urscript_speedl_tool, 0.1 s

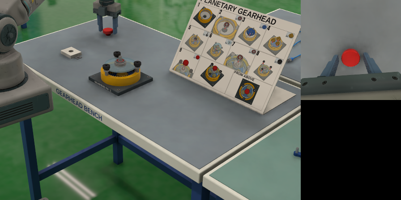R -175 818 2003, 0 100 1, 90 0 -44, 60. Base. Camera 843, 0 50 86, 100 -1 0

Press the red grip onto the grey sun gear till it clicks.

speedl(in_tool([0.000, 0.000, 0.000, 0.00, 0.00, 0.00]), a=5)
rq_move(209)
set_base([0.000, 0.000, 0.00])
